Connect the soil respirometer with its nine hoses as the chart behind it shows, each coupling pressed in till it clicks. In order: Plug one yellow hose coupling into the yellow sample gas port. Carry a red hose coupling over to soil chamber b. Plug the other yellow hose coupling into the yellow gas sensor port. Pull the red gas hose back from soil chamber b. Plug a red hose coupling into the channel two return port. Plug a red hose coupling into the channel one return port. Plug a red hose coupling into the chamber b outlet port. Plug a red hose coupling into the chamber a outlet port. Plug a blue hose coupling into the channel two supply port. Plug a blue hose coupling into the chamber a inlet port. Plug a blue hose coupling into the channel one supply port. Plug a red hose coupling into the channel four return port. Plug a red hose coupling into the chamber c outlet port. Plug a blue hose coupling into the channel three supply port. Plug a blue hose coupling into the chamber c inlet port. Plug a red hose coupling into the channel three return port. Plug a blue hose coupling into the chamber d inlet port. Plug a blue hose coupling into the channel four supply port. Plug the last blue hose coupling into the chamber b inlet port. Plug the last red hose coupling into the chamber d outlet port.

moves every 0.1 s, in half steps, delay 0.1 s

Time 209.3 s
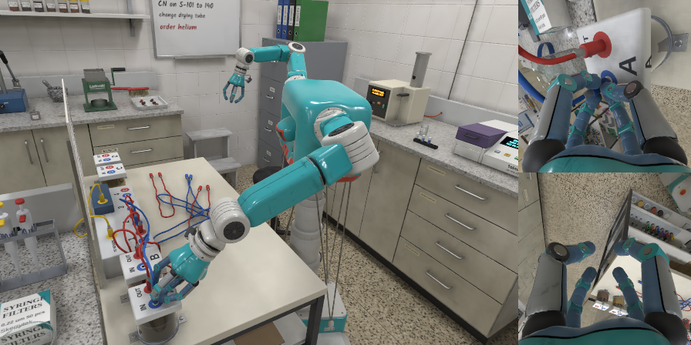C526 R469602661471596498509500400034t500476624i524500623m500524623r476500623e546550698 L454634374436575482532547582003t500502620i515500621m500486621r495500622e550565411

L500540500505502493500i460499459m499541455
L498538500i459500457m500541456
L500530500
L500522502500500496500
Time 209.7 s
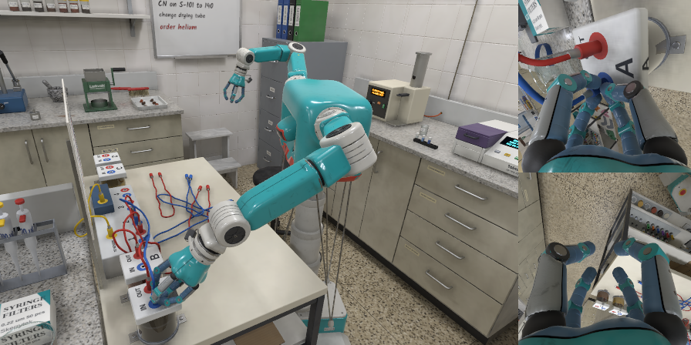C526 R470603661471596498509500400034t500476624i524500623m500524623r476500623e546550698 L454635374436575483532546583003t500502620i514500621m500486621r495500622e549566410

L500512502496500499500
L500506502496500500500
L500504504496502500500
L500502504
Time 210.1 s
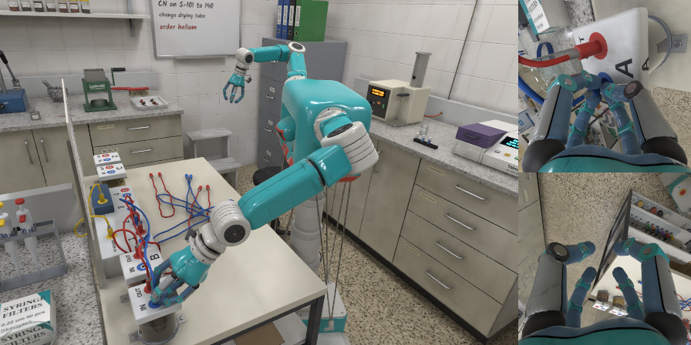C526 R469602660471596498509501400034t500476624i524500623m500524623r476500623e546551698 L455635374435574481532549581003t500502620i514500621m500486621r495500622e550565411

hold
L500502502500500500500
hold
hold
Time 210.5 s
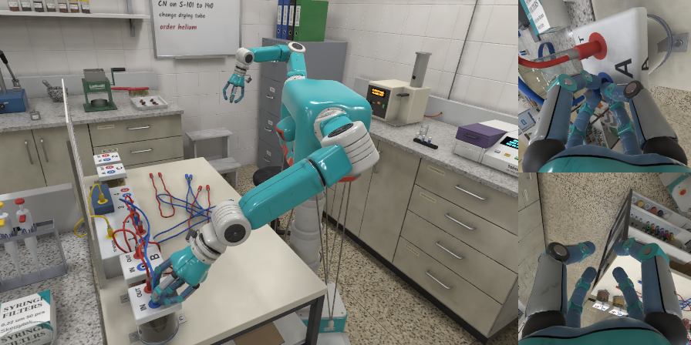C526 R469602660471596498509501400034t500476624i524500623m500524623r476500623e546550698 L455635374435574480532550581003t500502620i514500621m500486621r495500622e550565411

L500498502
L500494502t500477479i465500470m500535469r537500461
L500492502t500491494i486500492m500514492r516500490
Lt500501500i501500500m500499500r499500500
Lt500502500i502500500m500498500r498500500
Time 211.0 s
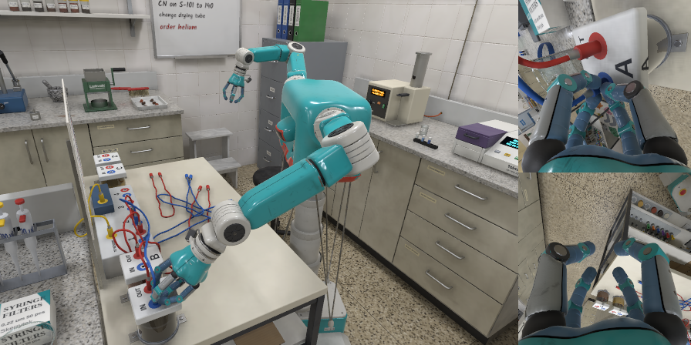C526 R469602660471596498509501400034t500476624i524500623m500524623r476500623e546550698 L455635374436574481532549581004t500503620i515500621m500485621r494500623e550564411

Lt500503500i503500500m500497500r498500499
L500494500t500504500i503500500m500497500r498500499
Lt500515502i512500501m500488501r486500500
Lt500516502i514500501m500486501
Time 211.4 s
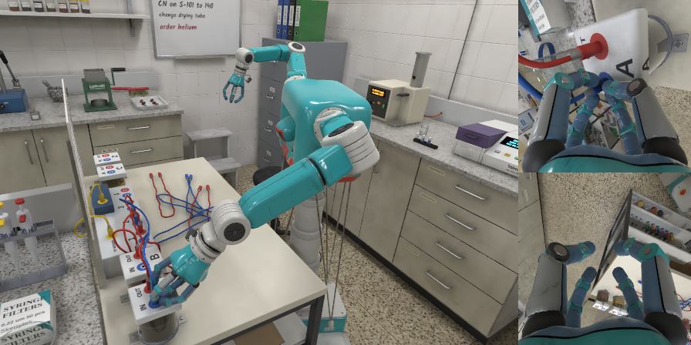C526 R469602660471596498509501400034t500476624i524500623m500524623r476500623e546550698 L454634375435574481532549581013t500507621i519500622m500481622r490500623e550564411

Lt500513502i509500501m500489501
Lt500507501i502500500m500498500r493500500
Lt500506501i496500500m500504500r495500500
L502500500t500506501i494500500m500506500r495500500
